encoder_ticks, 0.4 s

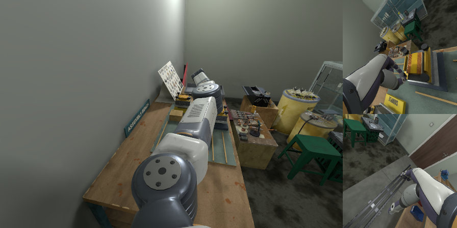R joints 96 15 -73 84 -120 94 -116, 624 2 274, 0 0 -100, 100 0 0, 96, tips 15 -12 123, 21 106 124, 4 106 125, -13 107 122, -28 104 102. L joints 97 56 100 26 -70 -68 -78, 413 868 132, 1 12 -99, -97 -25 -4, 4, tips 19 -34 124, 15 -62 125, 6 -45 63, -10 -43 56, -22 -41 51. Torso joints 671. Base. Head 83 31. Camera 61 90 555, 10 85 -52, 99 -12 0
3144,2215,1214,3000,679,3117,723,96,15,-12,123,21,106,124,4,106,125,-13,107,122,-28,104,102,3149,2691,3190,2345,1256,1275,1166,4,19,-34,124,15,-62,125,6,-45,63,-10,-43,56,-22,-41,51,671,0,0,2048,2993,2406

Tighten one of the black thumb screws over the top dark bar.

3144,2215,1214,3000,679,3117,723,96,15,-12,123,21,106,124,4,106,125,-13,107,122,-28,104,102,3148,2688,3186,2344,1252,1273,1179,11,19,-29,124,15,-67,125,6,-45,63,-10,-44,55,-21,-41,51,671,0,0,2048,2993,2406
